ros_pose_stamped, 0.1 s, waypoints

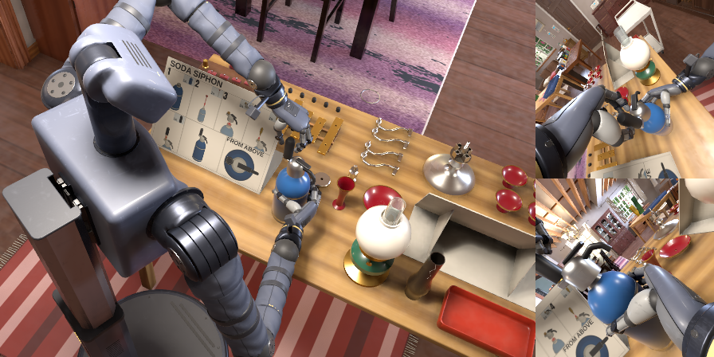R 520 -56 143, 36 92 -13, 93 -37 1, 94, tips 16 -11 123, 21 97 125, 4 97 125, -12 96 122, -27 93 108. L 513 -13 308, 0 1 -100, -50 87 1, 30, tips 14 -24 124, 24 -70 125, 6 -70 125, -10 -41 65, -21 -39 59. Base. Camera -195 -606 1392, 43 40 -81, 75 -65 8
right_pose: {position: {x: 0.5196, y: -0.0558, z: 0.1431}, orientation: {x: -0.620, y: -0.424, z: -0.547, w: 0.370}}
right_gripper: {position: 0.0937}
right_thumb: {thumb_x: 0.0155, thumb_y: -0.0114, thumb_z: 0.1233}
right_index: {index_x: 0.0212, index_y: 0.0972, index_z: 0.1253}
right_middle: {middle_x: 0.0042, middle_y: 0.0974, middle_z: 0.1255}
right_ring: {ring_x: -0.0122, ring_y: 0.0964, ring_z: 0.1223}
right_little: {little_x: -0.0271, little_y: 0.0925, little_z: 0.1080}
left_pose: {position: {x: 0.5130, y: -0.0134, z: 0.3079}, orientation: {x: -0.258, y: 0.966, z: 0.004, w: 0.001}}
left_gripper: {position: 0.0305}
left_thumb: {thumb_x: 0.0143, thumb_y: -0.0241, thumb_z: 0.1239}
left_index: {index_x: 0.0240, index_y: -0.0696, index_z: 0.1250}
left_middle: {middle_x: 0.0063, middle_y: -0.0696, middle_z: 0.1252}
left_ring: {ring_x: -0.0101, ring_y: -0.0406, ring_z: 0.0655}
left_little: {little_x: -0.0213, little_y: -0.0395, little_z: 0.0592}
base: {forward: 0.0000, left: 0.0000, turn_left: 0.000}

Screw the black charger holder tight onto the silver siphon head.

right_pose: {position: {x: 0.5177, y: -0.0556, z: 0.1368}, orientation: {x: -0.624, y: -0.423, z: -0.541, w: 0.374}}
right_gripper: {position: 0.0787}
right_thumb: {thumb_x: 0.0108, thumb_y: 0.0171, thumb_z: 0.1274}
right_index: {index_x: 0.0200, index_y: 0.0784, index_z: 0.1265}
right_middle: {middle_x: 0.0041, middle_y: 0.0883, middle_z: 0.1255}
right_ring: {ring_x: -0.0120, ring_y: 0.0919, ring_z: 0.1226}
right_little: {little_x: -0.0271, little_y: 0.0907, little_z: 0.1089}
left_pose: {position: {x: 0.5135, y: -0.0133, z: 0.3079}, orientation: {x: -0.374, y: 0.928, z: 0.006, w: -0.003}}
left_gripper: {position: 0.0307}
left_thumb: {thumb_x: 0.0144, thumb_y: -0.0239, thumb_z: 0.1239}
left_index: {index_x: 0.0240, index_y: -0.0689, index_z: 0.1250}
left_middle: {middle_x: 0.0057, middle_y: -0.0689, middle_z: 0.1251}
left_ring: {ring_x: -0.0101, ring_y: -0.0398, ring_z: 0.0661}
left_little: {little_x: -0.0213, little_y: -0.0387, little_z: 0.0599}
base: {forward: 0.0002, left: 0.0000, turn_left: 0.000}
